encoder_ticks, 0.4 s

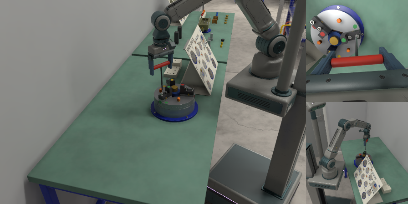R joints -59 33 -4 83 1 64 -111, 376 475 1102, 2 0 -100, 23 97 0, 95. Torso joints 595. Base. Camera -357 1366 1679, 56 -62 -55, -76 -65 -4
1377,2422,2008,2994,2062,2772,786,95,595,0,0,2048

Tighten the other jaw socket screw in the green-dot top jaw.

1429,2433,2088,2991,2015,2762,477,85,594,0,0,2048
